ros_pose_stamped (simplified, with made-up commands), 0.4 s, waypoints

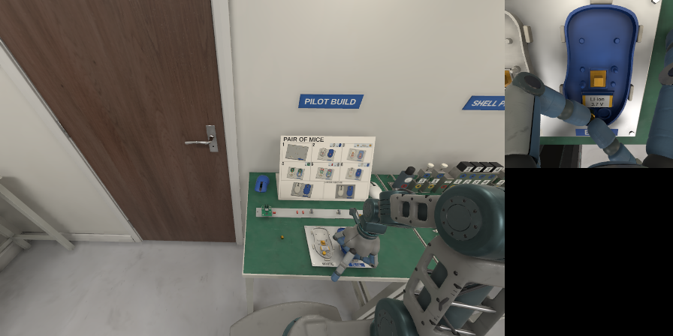R 299 -252 8, 0 0 -100, -82 -57 0, 4, tips 0 -11 128, 116 0 145, 0 12 128, -116 0 145. Base. Camera 24 150 707, 76 -11 -64, -15 -99 0
pose: {position: {x: 0.2994, y: -0.2520, z: 0.0081}, orientation: {x: -0.886, y: 0.463, z: -0.001, w: 0.002}}
gripper: {position: 0.0036}
thumb: {thumb_x: 0.0000, thumb_y: -0.0108, thumb_z: 0.1278}
index: {index_x: 0.1158, index_y: 0.0000, index_z: 0.1449}
middle: {middle_x: 0.0000, middle_y: 0.0118, middle_z: 0.1278}
ring: {ring_x: -0.1162, ring_y: 0.0000, ring_z: 0.1448}
base: {forward: 0.0000, left: 0.0000, turn_left: 0.000}

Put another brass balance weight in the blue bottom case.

pose: {position: {x: 0.2994, y: -0.2521, z: 0.0081}, orientation: {x: -0.886, y: 0.463, z: -0.001, w: 0.002}}
gripper: {position: 0.0130}
thumb: {thumb_x: 0.0000, thumb_y: -0.0158, thumb_z: 0.1273}
index: {index_x: 0.1178, index_y: 0.0000, index_z: 0.1428}
middle: {middle_x: 0.0000, middle_y: 0.0168, middle_z: 0.1277}
ring: {ring_x: -0.1182, ring_y: 0.0000, ring_z: 0.1428}
base: {forward: 0.0001, left: 0.0000, turn_left: 0.000}
